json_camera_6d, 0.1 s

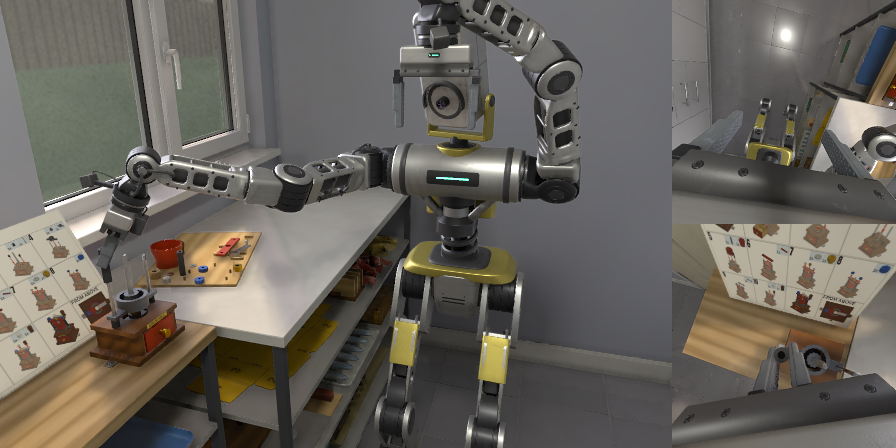R -456 70 1055, -45 86 23, -15 -32 93, 15. L 166 -173 899, 3 94 33, -93 -10 35, 110. Base. Camera 624, -3 -94 -33
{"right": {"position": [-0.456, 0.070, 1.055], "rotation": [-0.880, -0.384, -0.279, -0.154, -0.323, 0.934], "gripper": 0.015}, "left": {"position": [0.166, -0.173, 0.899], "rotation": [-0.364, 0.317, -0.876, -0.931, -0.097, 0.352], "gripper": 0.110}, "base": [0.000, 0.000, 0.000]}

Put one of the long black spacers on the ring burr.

{"right": {"position": [-0.455, 0.075, 1.057], "rotation": [-0.880, -0.384, -0.279, -0.154, -0.323, 0.934], "gripper": 0.000}, "left": {"position": [0.166, -0.173, 0.899], "rotation": [-0.364, 0.317, -0.876, -0.931, -0.097, 0.352], "gripper": 0.110}, "base": [0.000, 0.000, 0.000]}
